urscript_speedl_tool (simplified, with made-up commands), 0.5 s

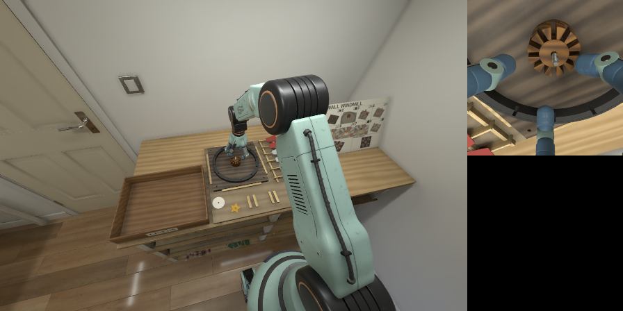R 24 627 540, 1 100 1, -65 0 76, 59, tips 0 -37 146, 32 19 146, -32 19 147. Base. Head -12 50. Camera 1561, 0 77 64, 100 0 0

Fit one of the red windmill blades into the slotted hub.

speedl(in_tool([-0.241, -0.015, -0.010, 0.01, 0.01, 0.56]), a=5)
rq_move(146)
set_thumb([0.000, -0.002, 0.001])
set_index([0.000, 0.000, 0.000])
set_middle([0.000, 0.000, 0.000])
set_base([0.000, 0.000, 0.000])
set_head([0.00, 0.00])
